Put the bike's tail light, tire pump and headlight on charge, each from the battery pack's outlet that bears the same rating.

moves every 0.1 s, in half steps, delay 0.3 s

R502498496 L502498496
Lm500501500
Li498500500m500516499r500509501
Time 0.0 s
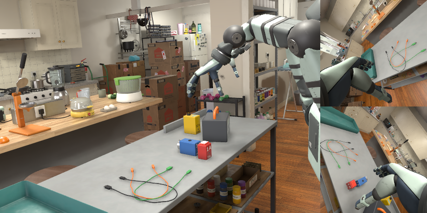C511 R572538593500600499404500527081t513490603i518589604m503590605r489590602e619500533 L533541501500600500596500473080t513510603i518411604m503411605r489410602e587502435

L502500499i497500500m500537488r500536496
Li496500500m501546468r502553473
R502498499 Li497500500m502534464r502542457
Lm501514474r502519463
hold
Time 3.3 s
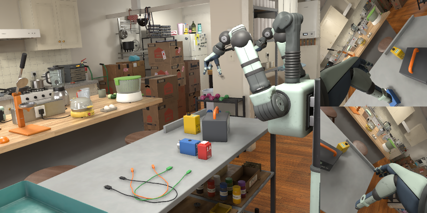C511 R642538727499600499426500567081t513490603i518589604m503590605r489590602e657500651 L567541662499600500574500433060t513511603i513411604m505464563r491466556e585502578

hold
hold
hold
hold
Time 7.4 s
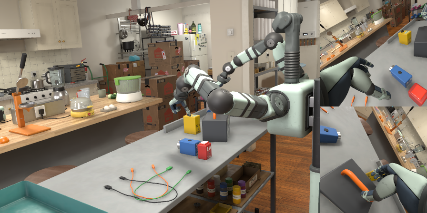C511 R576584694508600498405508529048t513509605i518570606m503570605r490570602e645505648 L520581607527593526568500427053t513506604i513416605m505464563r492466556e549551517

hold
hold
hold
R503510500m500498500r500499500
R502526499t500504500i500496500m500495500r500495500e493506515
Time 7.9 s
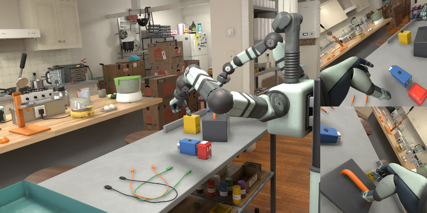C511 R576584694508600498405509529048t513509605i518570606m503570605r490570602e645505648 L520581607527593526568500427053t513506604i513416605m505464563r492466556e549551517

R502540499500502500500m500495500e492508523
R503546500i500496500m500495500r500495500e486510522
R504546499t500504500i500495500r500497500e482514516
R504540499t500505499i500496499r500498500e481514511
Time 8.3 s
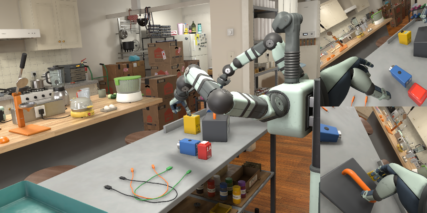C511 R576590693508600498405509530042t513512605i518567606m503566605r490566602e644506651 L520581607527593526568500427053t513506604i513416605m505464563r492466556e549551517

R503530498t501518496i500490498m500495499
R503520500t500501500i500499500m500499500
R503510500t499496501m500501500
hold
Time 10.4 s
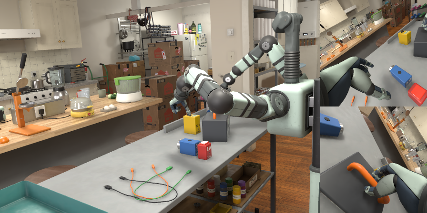C511 R576600694508600498405509530017t513525605i518555605m504554605r490555602e640508654 L520581607527593526568500427053t513506604i513416605m505464563r492466556e549551517

Rt500505500i500495500m500495500r500494500
Rt500506500i500495500m500495500r500494500
Rt500501500i500494500m500495500r500494500
R503498500t500500499i500494500m500495500r500499499
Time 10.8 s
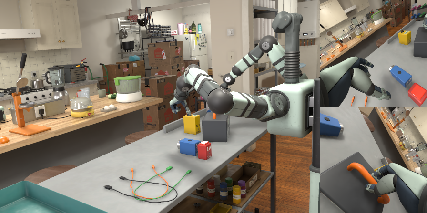C511 R576600694508600498405509530006t513530605i518549606m504548605r490548603e640508654 L520581607527593526568500427053t513506604i513416605m505464563r492466556e549551517

Rt501511497i500495498m500498499r500497499
R504498499t503527488i499487493m500495496r500496498
Rt505539478i498480488m501492494r501495498
Rt506539475i498479488m501491495r501493497
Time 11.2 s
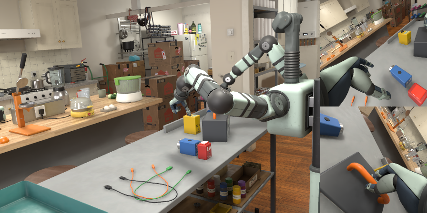C511 R576600694508600498405509530002t513530605i518546606m504544605r489547603e640509654 L520581607527593526568500427053t513506604i513416605m505464563r492466556e549551517

Rt506536477r501493497
Rr501493497
hold
hold
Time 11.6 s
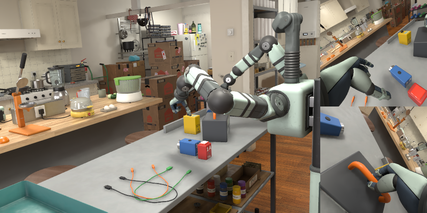C511 R576601693509600497405509530000t513536603i518544604m506541603r490545602e640509654 L520581607527593526568500427053t513506604i513416605m505464563r492466556e549551517

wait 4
R498490501
R498486501
R498480501
R497472500501502502500
R499468498502508503500
R502466499502516503500e517488493
R505466496502522503500e518488494
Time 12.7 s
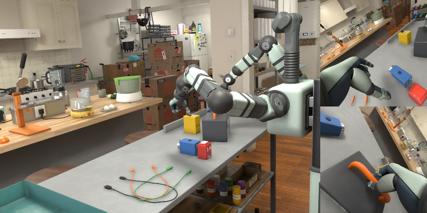C511 R576600693510599496405510530000t513536604i518545604m506542604r489545602e641508653 L520581607527593526568500427053t513506604i513416605m505464563r492466556e549551516

R508468497502524503500e513490491
R508472497504524502500e511490492
R505474496504524502500e509492491
R503458498504524502500e506496491
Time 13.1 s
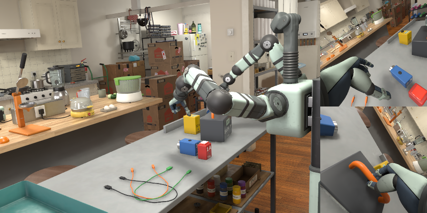C511 R577599693509600495411510544000t514537604i518546605m506542604r489546603e643507652 L520581607527593526568500427053t513506604i513416605m505464563r492466556e550552516

R505460496504522502500e508496497
R505472496502516503500e502500506
R508490497e493506507
R504494499e489508505
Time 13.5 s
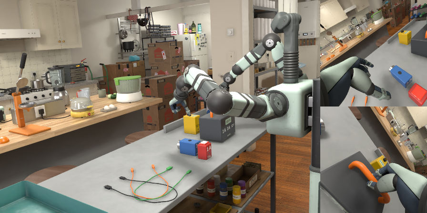C511 R577597692508600494421509560000t514537603i518546605m506542604r489546603e645505650 L520581607527593526568500427053t513506604i513416605m505464563r492466556e550552516

R504494499503502500500e489508505
R506492498e489510505
Re494508505
hold
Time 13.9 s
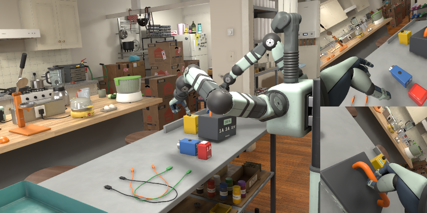C511 R577599692508600494422509562000t515538603i518546605m506542604r489546603e644506651 L520581607527593526568500427053t513506604i513416605m505464563r492466556e550551516

R506482501
R504482499
hold
hold
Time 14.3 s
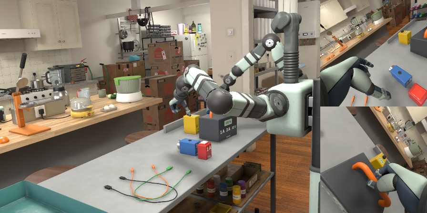C511 R577600692508600495422509562000t515538603i518546605m506542604r490545602e644506651 L520581607527593526568500427053t513506604i513416605m505464563r492466556e550551516

R504482499501496502500
R504482499501492502500
R506482498501488502500
R506482498501486502500
R504484499500488503500
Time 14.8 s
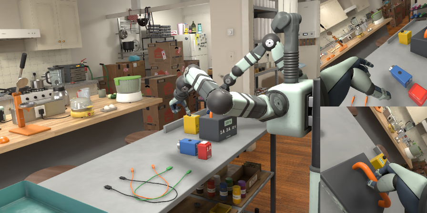C511 R577600692508600495420509559000t515538603i518546605m506541604r490545602e644506652 L520581607527593526568500427053t513506604i513416605m505464563r492466556e550552516

R502486499500492503500
R503488498
R503488498
hold
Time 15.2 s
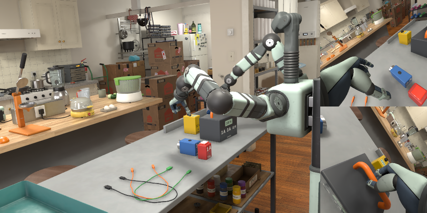C511 R578601692508600495416509553000t516538603i518546605m506541603r490543602e645506654 L520581607527593526568500427053t513506604i513416605m505464563r492466556e550552516

hold
hold
R504504499t501519491i499488495m499497498r500498499 L507500500500504500500
Rt500499500i500499500m500499500r500500501 L512504499498508501500
Ri500501500m500501500r500501500 L516510501500516503500
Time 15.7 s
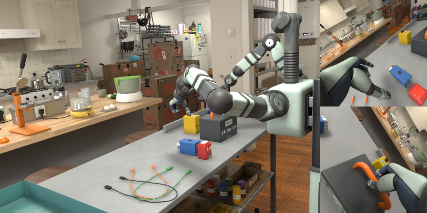C511 R578601692507600496415508553000t516538603i518546605m506541603r490543601e645506654 L520581607528593526568500426053t513506604i513416605m505464563r492466556e549552516

Rm501501500r500501500 L518516504500524503500
Rt500500499i500500499m500502500r500502500 L524520505498530504500
Rt500499500i500501500 L526522506497534507500
Rt499495500i500505500m501505500r500506500 L528522504499534506500
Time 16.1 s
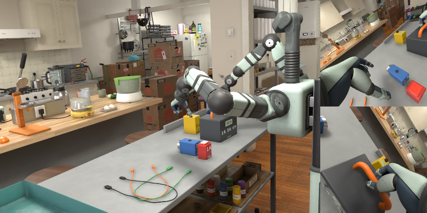C511 R578601692507600496415508553000t516536604i518548605m506541603r490544602e644506655 L523583607529593522559501419053t513506604i513416605m505464563r492466556e549552516

Rt498489501i500509500m500510501r500510500 L528522504499534506500
Rt498487501i500511500m499514502r500509500 L528522504499536506500
Rt498486501i500511501m499513502r500510500 L528522504498536504500
R503494498t498487500i500511500m498514501r500511500 L528524504498534504500
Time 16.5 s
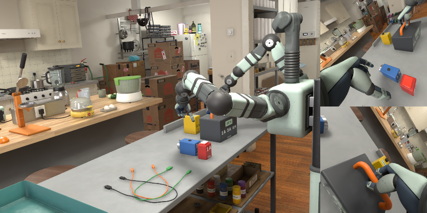C511 R578601692507600496415508553007t515531604i518553605m506547603r490550602e644507655 L528589608530595513536501407053t513506604i513416605m505464563r492466556e548553517

R502486499t499489500i500509500m499511500r500511500 L528522504499534506500
R502474499t499493500i500505500m499507500r500508500 L530522503499536506500
R503464498i500501500 L530522503499536506500
R503454498r500502500 L530524503502534506500
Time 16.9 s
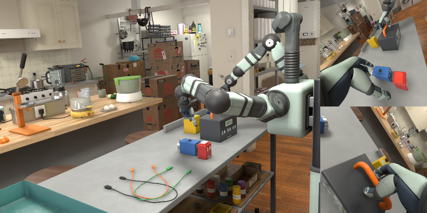C511 R578600692507600496415508553041t513513604i518568605m504566605r490565602e645506654 L534595609528596503506501400053t513506604i513416605m505464563r492466556e547551520

R502446499 L528522504502534506500
R502448499 L527522503502534506500e489496523
R503454500 L527524503502534506500
R503466500 L530524503501536504500
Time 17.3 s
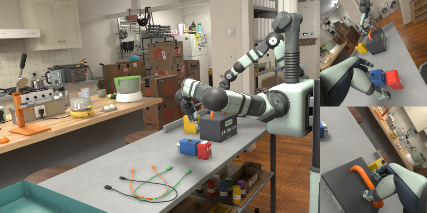C511 R578589692507600496415508552044t513511605i518568605m504567605r490568602e649503652 L540601609523597496479501402053t513506604i513416605m505464563r492466556e546549523

R503478500 L530522503501536504500
R503488500 L528524504502534506500
L525526504502530506500
L521526502502524503500
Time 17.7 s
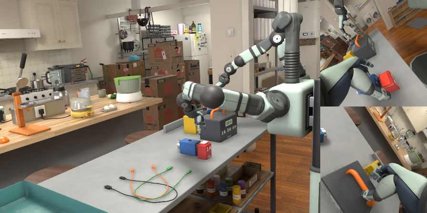C511 R578583692507600496415508552044t513511605i518568605m504567605r490568602e652502650 L545606610518598492454501411053t513506604i513416605m505464563r492466556e543548528

L516526501501518502500
L510520500
L504512499
L504506499500502500500
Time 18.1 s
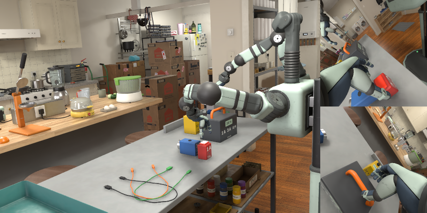C511 R578583692507600496415508552044t513511605i518568605m504567605r490568602e652502650 L549612610514598490440501420053t513506604i513416605m505464563r492466556e542546533

hold
L503498500
hold
Lt500497500i500503500
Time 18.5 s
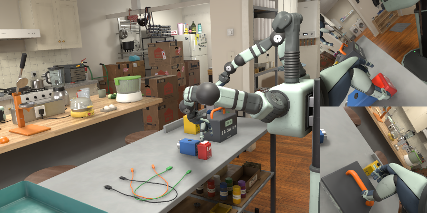C511 R578583692507600496415508552044t513511605i518568605m504567605r490568602e652502650 L549614610514598490439501421053t513506604i513416605m505464563r492466556e541547534

L499506506501498502500
L494514512502498503500
L492522516504500505500
L491530514502500506500
L494532509
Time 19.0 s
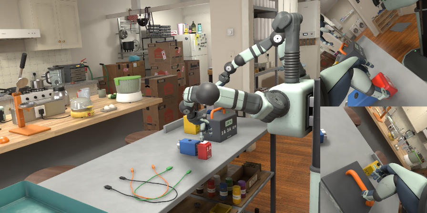C511 R578583692507600496415508552044t513511605i518568605m504567605r490568602e652502650 L548616612513599491439501420049t513503604i513419605m505464563r492466556e541547534

L499530506
L503524500
L503518498
L503508500
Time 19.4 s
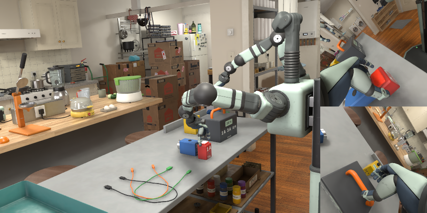C511 R578583692507600496415508552044t513511605i518568605m504567605r490568602e652502650 L546623614511599491439500420049t513503604i513419605m505464563r492466556e539548538

L503502500
hold
hold
Lt500495500i500506500
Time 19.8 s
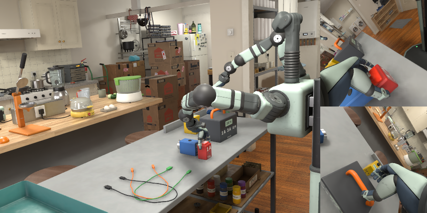C511 R578583692507600496415508552044t513511605i518568605m504567605r490568602e652502650 L546625614511599491439500420049t513503604i513419605m505464563r492466556e539549538

Lt500493500i500507500
Li500507500
Lt500494500i500507500
Lt500494500i500507500
Li500506500
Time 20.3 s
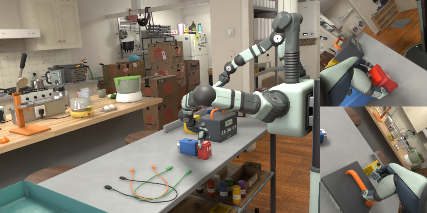C511 R578583692507600496415508552044t513511605i518568605m504567605r490568602e652502650 L546625614511599491439500420039t513497604i513427605m505464563r492466556e539549538

Lt500492500i500509500
Lt501476497i502525496m500500498r500500498
Lt503461491i504538489m500500497
Lt504457488i505541486r500500497
Lt504456486i505541484m500500497
Lr500500498
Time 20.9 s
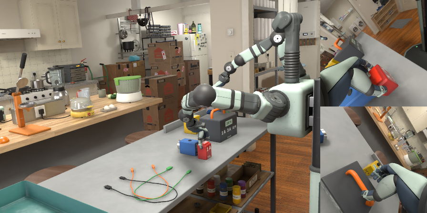C511 R578583692507600496415508552044t513511605i518568605m504567605r490568602e652502650 L546625614511599492439500420033t513493604i513432605m505464560r492466554e539549538

Lm500500497r500500498
Li505542484r500500498
hold
Lm500500498r500500498
hold
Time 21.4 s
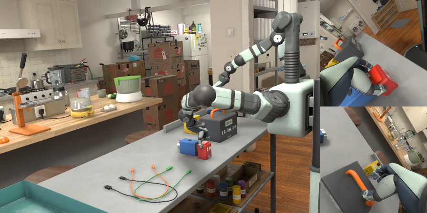C511 R578583692507600496415508552044t513511605i518568605m504567605r490568602e652502650 L546625614511599491439500420032t513492604i514431605m505464557r492466551e539549538

hold
L503496500m500499498r500499498
L502494499
L495490494502504499500
L487486485502508499500
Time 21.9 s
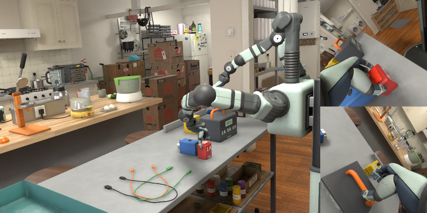C511 R578583692507600496415508552044t513511605i518568605m504567605r490568602e652502650 L546625614511599491439500420033t513492604i514431605m505463554r492465548e539549538

L477488475501514502500r500499499
L467492465501520502500e501492509
L459496458500524500500e499490516
L457496457498524501500e499484523
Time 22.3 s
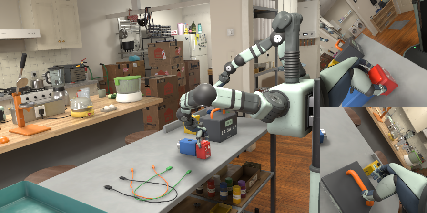C511 R578583692507600496415508552044t513511605i518568605m504567605r490568602e652502650 L542623609510599491433501426033t512492604i514431605m505463553r492464547e539548537

L457496464498524501500
L455498476500526500500
L453498492500526500500
L449500508498526501500
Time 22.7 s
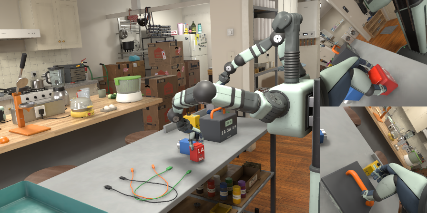C511 R578583692507600496415508552044t513511605i518568605m504567605r490568602e652502650 L532623601509599489421501439033t512492604i514431605m505463553r492464546e539545541

L447500519498526501500
L446500522501526502500t505457486i504542484e503494604
L454502518501524502500e505502585
L467504512500520503500e503512562
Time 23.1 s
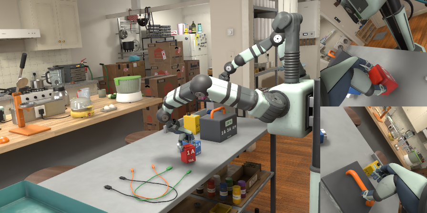C511 R578583692507600496415508552044t513511605i518568605m504567605r490568602e652502650 L519623603507599488410501456033t512492604i514431605m505463553r492464546e538541560

L482506506498512501500e500516537
L494506502
L500506500
L503502500501500502500
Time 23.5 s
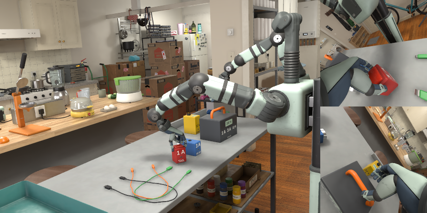C511 R578583692507600496415508552044t513511605i518568605m504567605r490568602e653502650 L512625605505599487405500468033t514492605i512431605m505463553r492464546e539542573

L503500500
hold
hold
hold
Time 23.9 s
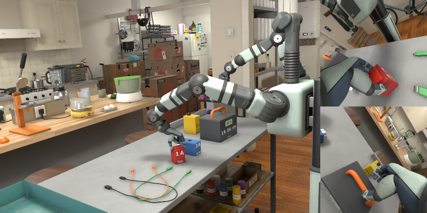C511 R578583692507600496415508552044t513511605i518568605m504567605r490568602e653502650 L512625605504599487405500468033t515492605i512431605m505463553r492464546e539543573

Rt500498501i499503501m500497498r500499500
Rt500491501i498510501m500483490r500489497
Rt500484500i496516500m501472474r501474483
Rt500482498i496516498m501476467r502468463 Lt501457486
Ri497510497m501488473r502480461
Rm501496486r501494474
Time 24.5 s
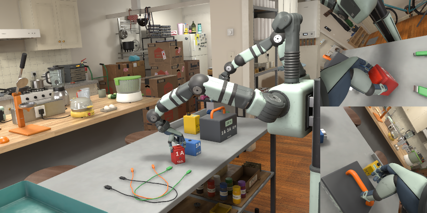C511 R578583692507600496415508552049t512502606i516579606m504548593r490554596e653502650 L512625605504599487405500468033t515492605i512431605m505463553r492464546e539543573

Rm500498494
Rm500500495r500500496
R504498502 Lt501466492i505533491
R512498506498502501500 Lt500488499i501512499
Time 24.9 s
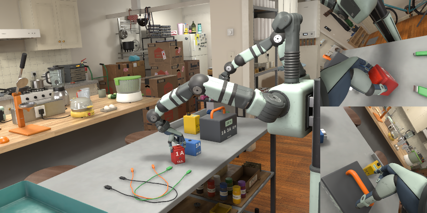C511 R578583692507600496415508552058t512490603i513586605m505536566r492534557e652502650 L512625605504599487405500468033t514492605i512431605m505463553r492464546e539543573

R524498512496502505500 Lt501500500i498500500
R542500524494502509500 Lt501500500i497500500
R560498535492504513500 Lt501500500i499500500
R577498545489506515500 L504498499t500501500i499500500
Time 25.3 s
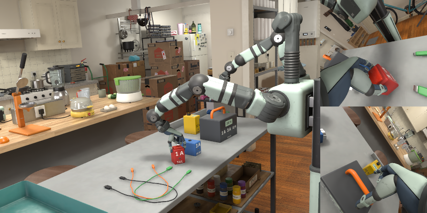C511 R580583693506600495416508553059t512490603i513585605m505537562r492534556e655501651 L512625605504599487405500468035t513494604i513430605m505463553r492464546e539543573

R582498549487506517500e564496537 L504494499t500502500i500498500
R574500545489504515500e517496503 L503486498t500505500i500494500m500501503r500501503
R563498536491504511500e490498490 L503482498t499507500i500491500m500500505r500502505
R557496531490504510500e502502506 L500482497t499507500i500490500m500500505r500502505
